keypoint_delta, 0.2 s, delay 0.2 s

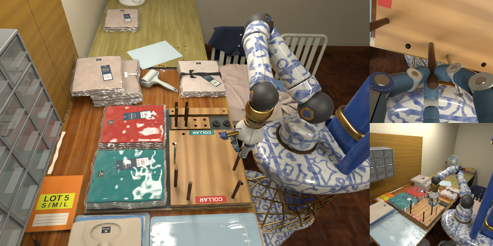R 230 678 488, -1 100 1, 20 0 98, 6, tips 0 -11 146, 11 6 146, -8 5 146. Base. Camera 856, 4 74 67, 100 -5 0

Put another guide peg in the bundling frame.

R516511471502499502500499490t500512493i484491490m516491489
